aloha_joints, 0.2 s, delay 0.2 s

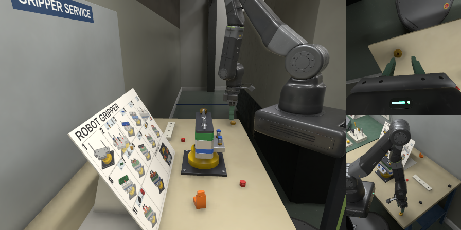R joints -11 53 119 3 8 -29, 380 -5 836, 0 1 -100, -60 80 1, 44. Torso joints 543. Base. Camera -294 848 1201, 77 -55 -32, -59 -81 -3
[-0.184, 0.919, 2.075, 0.047, 0.147, -0.507, 0.40, 0.543, 0.000, 0.000, 0.000]

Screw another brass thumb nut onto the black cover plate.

[-0.125, 0.981, 2.042, 0.044, 0.120, -0.618, 0.40, 0.543, 0.000, 0.000, 0.000]
